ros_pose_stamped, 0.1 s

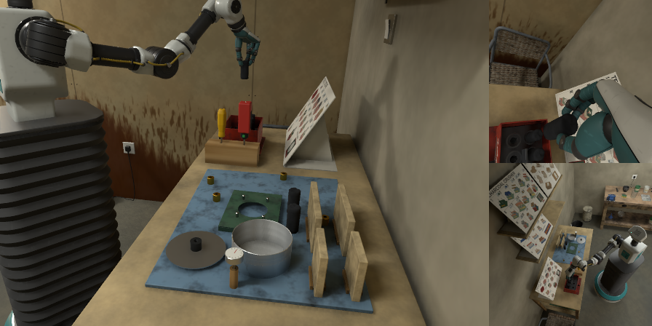R 699 -171 331, 0 0 -100, 99 12 0, 25, tips 15 26 125, 24 66 126, 7 66 125, -11 42 56, -22 42 51. Base. Camera -202 -1223 505, 60 69 -40, 76 -65 3
pose: {position: {x: 0.6993, y: -0.1708, z: 0.3309}, orientation: {x: 0.665, y: 0.747, z: 0.000, w: 0.000}}
gripper: {position: 0.0249}
thumb: {thumb_x: 0.0151, thumb_y: 0.0259, thumb_z: 0.1248}
index: {index_x: 0.0242, index_y: 0.0659, index_z: 0.1259}
middle: {middle_x: 0.0066, middle_y: 0.0656, middle_z: 0.1249}
ring: {ring_x: -0.0105, ring_y: 0.0424, ring_z: 0.0557}
little: {little_x: -0.0219, little_y: 0.0419, little_z: 0.0505}
base: {forward: 0.0000, left: 0.0000, turn_left: 0.000}

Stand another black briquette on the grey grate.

pose: {position: {x: 0.6996, y: -0.1707, z: 0.3309}, orientation: {x: 0.665, y: 0.747, z: 0.000, w: -0.001}}
gripper: {position: 0.0101}
thumb: {thumb_x: 0.0167, thumb_y: 0.0389, thumb_z: 0.1217}
index: {index_x: 0.0228, index_y: 0.0589, index_z: 0.1241}
middle: {middle_x: 0.0064, middle_y: 0.0609, middle_z: 0.1232}
ring: {ring_x: -0.0106, ring_y: 0.0421, ring_z: 0.0561}
little: {little_x: -0.0212, little_y: 0.0414, little_z: 0.0510}
base: {forward: -0.0001, left: 0.0000, turn_left: 0.000}
